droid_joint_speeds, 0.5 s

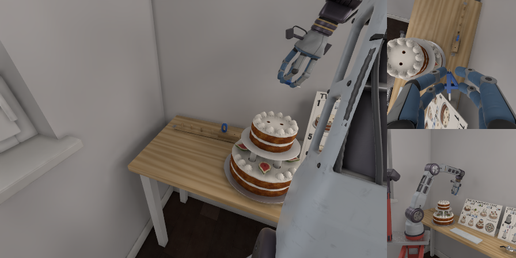R joints 53 19 81 18 82 -24, 702 -393 320, 23 20 -95, 84 -54 9, 14, tips 18 -15 145, 18 14 145, -18 21 146, -18 -22 146. Torso joints 297. Base. Head -26 34. Camera 323 152 507, 74 -36 -57, -43 -90 0

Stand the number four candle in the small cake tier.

[0.42, -0.18, 0.50, 0.98, 0.32, -0.31, 0.90, 0.000, 0.000, 0.000, 0.000, 0.000, 0.000, 0.000, 0.000, 0.000, 0.000, 0.000, 0.000, 0.000, 0.000, 0.000, 0.000, 0.00, 0.00]
